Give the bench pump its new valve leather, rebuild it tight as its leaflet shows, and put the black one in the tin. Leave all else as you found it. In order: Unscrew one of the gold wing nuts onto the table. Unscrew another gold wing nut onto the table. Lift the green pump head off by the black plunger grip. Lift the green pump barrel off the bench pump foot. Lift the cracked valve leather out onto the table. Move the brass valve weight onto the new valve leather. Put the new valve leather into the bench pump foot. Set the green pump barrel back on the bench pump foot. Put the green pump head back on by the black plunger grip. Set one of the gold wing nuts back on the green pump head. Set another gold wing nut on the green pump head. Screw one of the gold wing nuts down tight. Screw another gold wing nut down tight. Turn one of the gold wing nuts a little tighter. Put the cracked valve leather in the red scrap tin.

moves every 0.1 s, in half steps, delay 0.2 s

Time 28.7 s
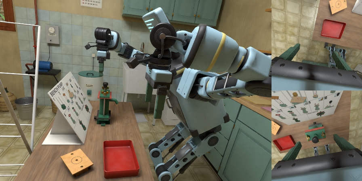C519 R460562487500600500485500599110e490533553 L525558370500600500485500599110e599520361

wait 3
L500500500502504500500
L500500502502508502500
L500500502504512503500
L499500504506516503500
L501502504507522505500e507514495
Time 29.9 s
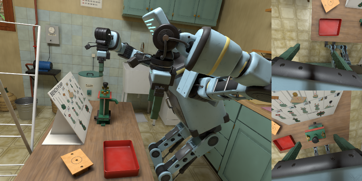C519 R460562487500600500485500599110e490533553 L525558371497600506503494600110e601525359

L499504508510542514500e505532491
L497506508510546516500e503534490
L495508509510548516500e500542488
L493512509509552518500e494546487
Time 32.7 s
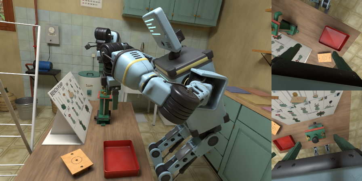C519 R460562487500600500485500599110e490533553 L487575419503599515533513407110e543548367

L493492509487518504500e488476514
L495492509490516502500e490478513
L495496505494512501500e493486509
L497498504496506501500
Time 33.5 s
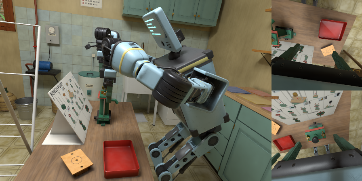C519 R460562487500600500485500599110e490533553 L484572423500600500510500400110e538540372

R502504514500570500460e512458526 L498500498500500500460
R503502519500592500460e510468528 L500498500500500500460
R503504521500602500460 L500498500500500500460
R503506521500606500461 L500500500500500500468
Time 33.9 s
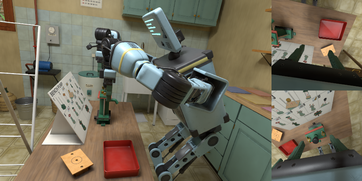C519 R461563489500600500512500599079e492529556 L483572422500600500510500400073e538540372

R503508523498606500500
R505506521498606500500
R505504521500608500500e507484523
R503504521500608500500e509482524
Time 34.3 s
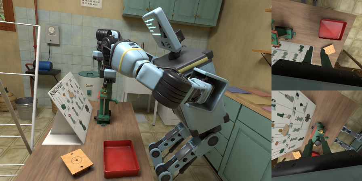C519 R461564493500600500571500570028e492527562 L483572422500600500509500400027e538540372

R503506519500606500500e507486521
R504508517500606500500e507488519
R502506514500606500500e508486515
R502508512500608500500e508486513
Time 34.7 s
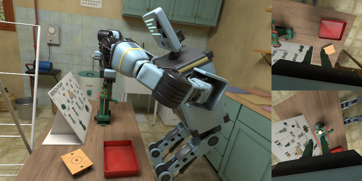C519 R462565498500600500599500488025e494524567 L483572422500600500510500400027e538540372

R502508510500608500500e506492513
R505508509500606500500e503496509
R503510505500600500500e503496507
R507526491500566500500e501498496
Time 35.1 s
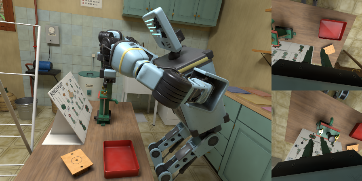C519 R463567501500600500561500421025e495521570 L483572422500600500510500400027e538540372

R509540479500530500500
R507530481
hold
hold
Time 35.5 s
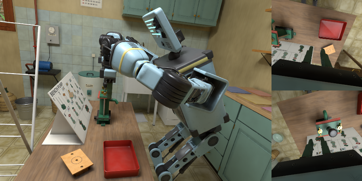C519 R464572499500600500515500401025e495521569 L483572423500600500510500400027e538540372

hold
R505520495
R510542489500502500500
R510550489
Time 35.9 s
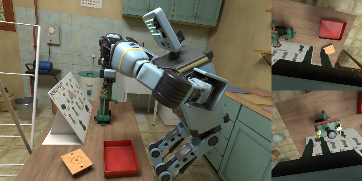C519 R465574498500600500515500401025e495522569 L483572423500600500510500400027e538540372

R505544493
R503542496
R502538500
R500522500
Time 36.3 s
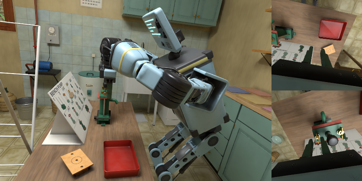C519 R466582496500600500514500401025e493525568 L483572422500600500510500400027e538540372

hold
R500500500
R500500500500500500475
hold
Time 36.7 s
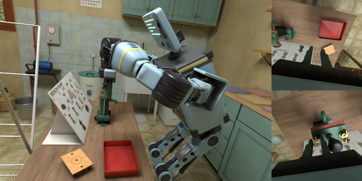C519 R466588496500600500514500401025e492528568 L483572423500600500510500400027e538540372

R500500500
hold
hold
hold
R500500500500456500500
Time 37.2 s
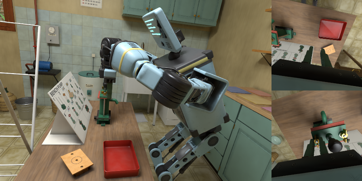C519 R467588496500600500514500401017e492528568 L483572422500600500510500400027e538540372

R500500500500412500500
R500500500500394500500e495514503
R500500500500394500500
R500500500500392500500
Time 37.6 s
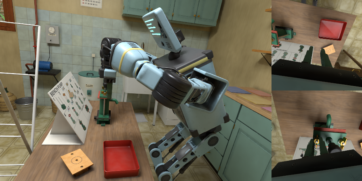C519 R466588496500600500552500415017e492530568 L483572423500600500510500400027e538540372

R500500500500390500500
R500500500500390500500e496512499
R500500500500390500500
R500500500500392500500 L500500500
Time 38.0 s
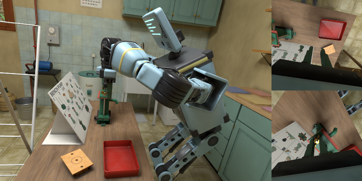C519 R466588496500600500597500478017e490533569 L483572423500600500510500400027e538540372

R502500500500394500500
R502500500500394500500
R502500500502392500500e498506498
R502500500502392500500
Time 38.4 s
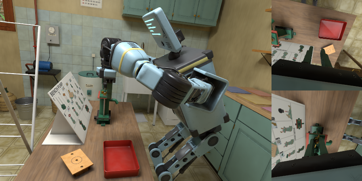C519 R466588496500600500584500554017e490536569 L483572422500600500510500400027e538540372

R502500500500392500500
R502500500500392498500
R502500500502392498500
R502500500502394500500e498506498
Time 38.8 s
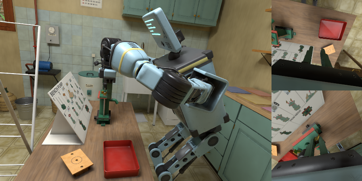C519 R466588496500600499520501598016e489538569 L483572422500600500510500400027e538540372

R502500500500404500510
R502500502500460500509
R499500504500522500512
R499500506500554500500
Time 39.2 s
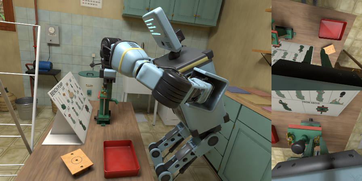C519 R467588496500600500452500588025e489541569 L483572423500600500509500400027e538540372

R501500508500556500508
R512500512500534500500
R524500516500512500500
R521500523
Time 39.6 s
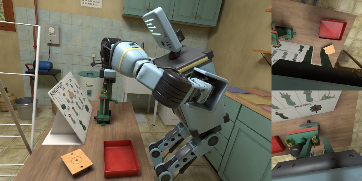C519 R467588498500600500484500599038e489540570 L483572423500600500510500400027e538540372

R512498528
R497500532
R488500528e505498521
R475500520e503496509
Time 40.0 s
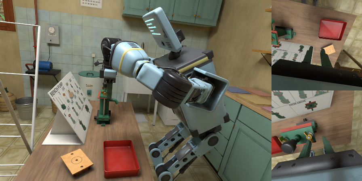C519 R471588502500600499486500599039e490540576 L483572422500600500510500400027e538540372

R466500509e500496498
R460498496
R466500487
R477502478
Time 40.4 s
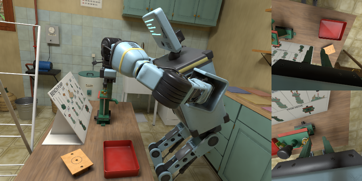C519 R465587506500600500486500599038e490540579 L483572423500600500510500400027e538540372

R490500472
R503500468500500500500
R513500470
R525500480
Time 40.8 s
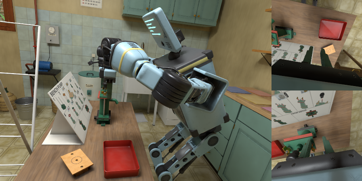C519 R461588501500600500486500599038e489540573 L483572423500600500509500400027e537540372

R536500491
R538498504
R535498511
R525498522
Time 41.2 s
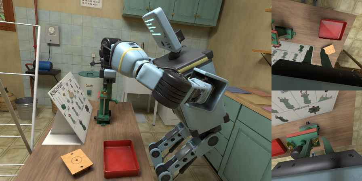C519 R466588498500600500486500599038e489540570 L483572422500600500510500400027e538540372

R512500528
R497500532
R488500528
R475500518
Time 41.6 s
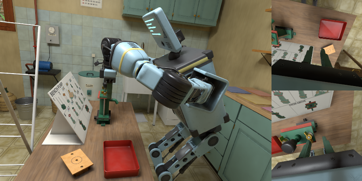C519 R470587503500600500486500599039e490540576 L483572422500600500510500400027e538540372

R466500509
R462500498
R466502487
R477500478
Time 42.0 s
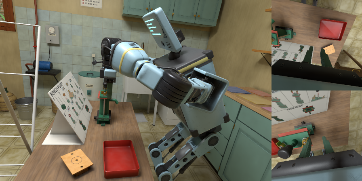C519 R465587506500600500486500599038e490541578 L483572423500600500510500400027e538540372

R490500472
R503500466
R513500468
R525500480e500490488
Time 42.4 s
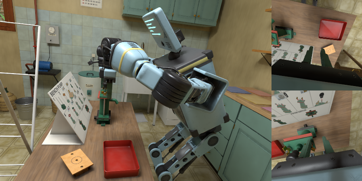C519 R461587502500600500486500599038e489541573 L483572423500600500509500400027e537540372

R536500491
R538498504
R535500511
R523500522
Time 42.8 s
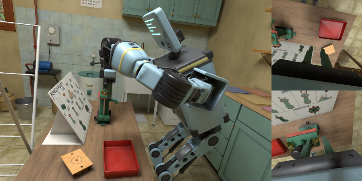C519 R466587498500600500486500599038e489539570 L483572422500600500510500400027e538540372

R512500528
R498498530
R490500529
R491500519
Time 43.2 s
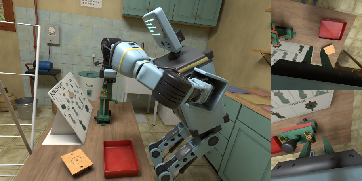C519 R470587502500600500486500599039e490540576 L483572422500600500510500400027e538540372

hold
hold
hold
hold
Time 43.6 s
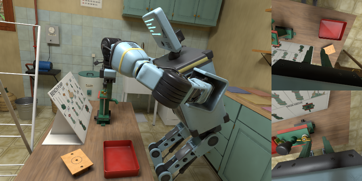C519 R469587506500600500486500599038e490540579 L483572423500600500510500400027e538540372

R484500502
R469500501
R464500497
R465500491
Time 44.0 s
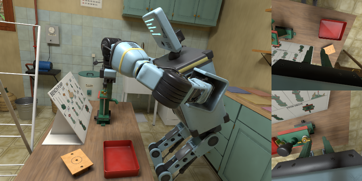C519 R467587506500600500486500599038e490540579 L483572423500600500510500400027e538540372

R475500478
R490500470
R503500468
R512500472
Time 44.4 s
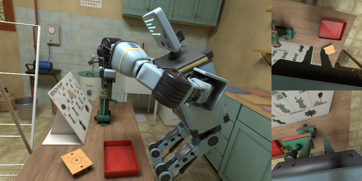C519 R461587503501600500486500599038e489541574 L483572423500600500509500400027e537540372

R525500480
R536500491
R540500504
R534500513e505490521
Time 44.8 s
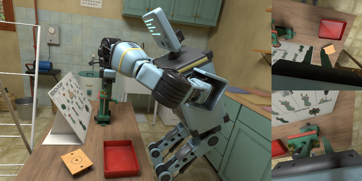C519 R464587498500600500486500599038e489540570 L483572422500600500510500400027e537540372

R523500522e506492527
R512500528
R497500532
R488500528
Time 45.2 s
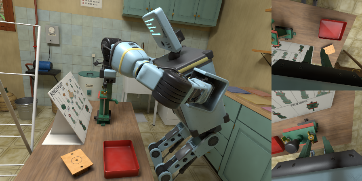C519 R470587501500600500486500599038e490539574 L483572422500600500510500400027e538540372

R475500518
R466500509
R464500497
R465500489
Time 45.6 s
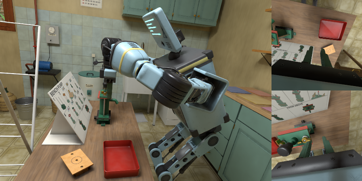C519 R467587506500600500486500599038e490540579 L483572423500600500510500400027e538540372

R477500478
R490500472
R503500468
R512498472
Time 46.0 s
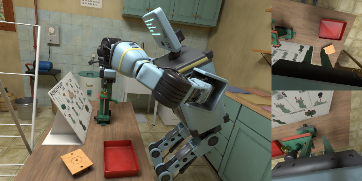C519 R461587503500600500486500599038e490540574 L483572423500600500509500400027e537540372

R525500482
R533500493
R536500503
R531498511500500500495
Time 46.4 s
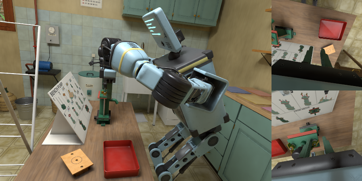C519 R465587498500600500486500599038e489540570 L483572422500600500510500400027e538540372

R512500504
R493500491500500500489
R484500485
R483500489
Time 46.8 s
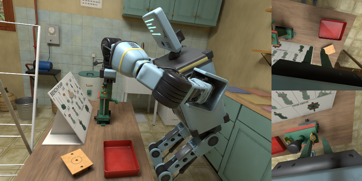C519 R469587498500600499485501599028e489540572 L483572423500600500510500400027e538540372

R491502493
R497500495500500500474
R500500498
R500500500
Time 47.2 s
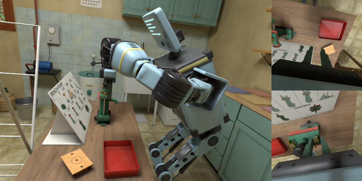C519 R466587496500600500486500599019e489540569 L483572423500600500510500400027e537540372

hold
R500500500500494500500
R500498500500460500500e500496498
R500496500500428500500
R500492500500420500500
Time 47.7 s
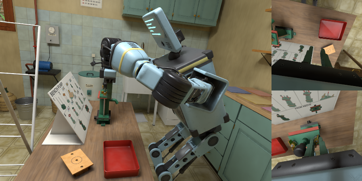C519 R466587496500600500484500599016e489540569 L483572423500600500510500400027e538540372

R502486500500432500500
R502482498500472500500
R504478499500520500500
R502474500500564500500
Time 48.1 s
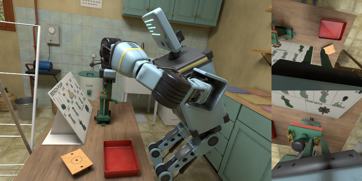C519 R466587496500600500443500582026e489541569 L483572422500600500510500400027e537540372

R500466502500582500500e506472499
R500476502500556500500e505476497
R500492500500520500500
hold
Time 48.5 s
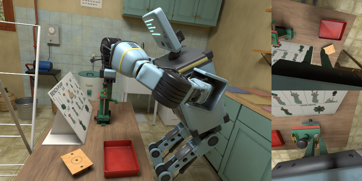C519 R467581496500600500469500595016e489537568 L483572423500600500510500400027e538540372

hold
hold
R512500530
R525500562500502500500
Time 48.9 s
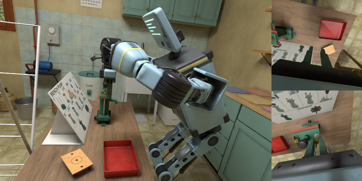C519 R466579496500600500485500599016e490535568 L483572423500600500509500400027e538540372

R537504591
R543512602
R544538598
R540568583e529534587 L497500504
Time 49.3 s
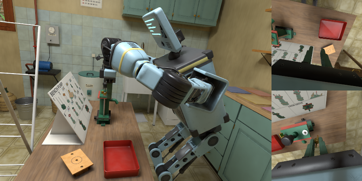C519 R472580510499600499486500599016e492536581 L483572423500600500509500400027e538540372

R530594555e521540562 L490500527
R522610530e511550534 L481498556
R516618515e503554519 L471498583
R515622510 L467498598
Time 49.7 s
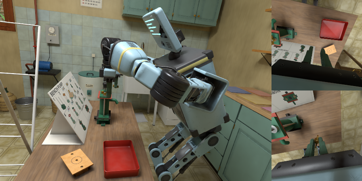C519 R480596525500600500486500599016e497543599 L482572426500600500510500400027e536540374

R515618508 L466496606e442484576
R513612506 L466496606e445484583
R511590506 L466502604e451490584
R506566503 L469510600e455494586
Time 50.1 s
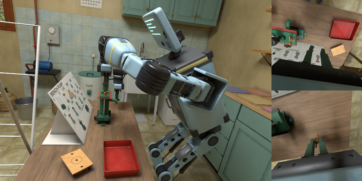C519 R483622527500600500486500599016e498556602 L475571447500600500510500400027e524536387

R502550500 L477516584e468500568
R502540500 L489520561
R502522500 L495514532502500500500
R500508500500500500512
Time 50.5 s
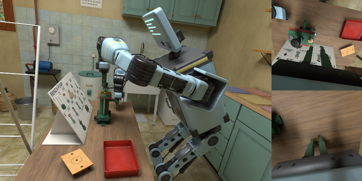C519 R484635528500600500486500599016e498564602 L470573465500600499509499400027e514535405

hold
hold
hold
R500494500
